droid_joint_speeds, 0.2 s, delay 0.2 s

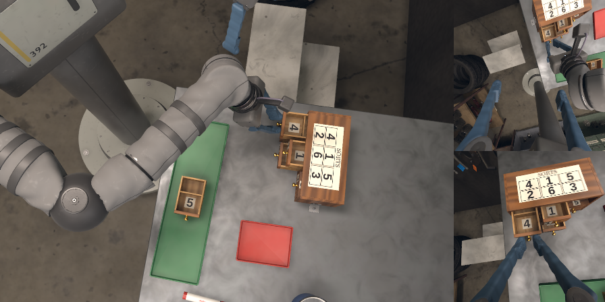R joints 82 -6 -95 88 -147 85 38, 495 232 916, 38 29 -88, 61 -79 0, 16. L joints 102 66 -70 130 -121 142 -155, 347 284 1139, 0 0 -100, 19 -98 0, 124. Camera 610 -40 1860, -15 15 -98, 69 72 0

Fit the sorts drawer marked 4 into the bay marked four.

[-0.02, -0.19, 0.05, -0.47, 0.13, -0.13, -0.23, 0.87, 0.00, 0.00, 0.00, 0.00, 0.00, 0.00, 0.00, 0.00]
